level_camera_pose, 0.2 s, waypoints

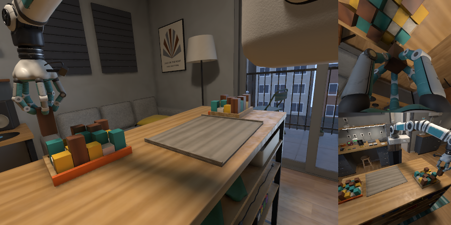R -410 66 500, -9 100 5, -89 -6 -45, 37, tips 0 -28 145, 28 -9 146, 16 21 145, -16 21 145, -25 -8 145. Base. Camera 257, -2 22 98, 100 8 0
R398516375491600505411494455037t500500500i500500500m500500500r500500500l500500500 B500500500

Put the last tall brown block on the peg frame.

R398518375491600505411495455023t500509496i485506493m493491495r510496496l510496497
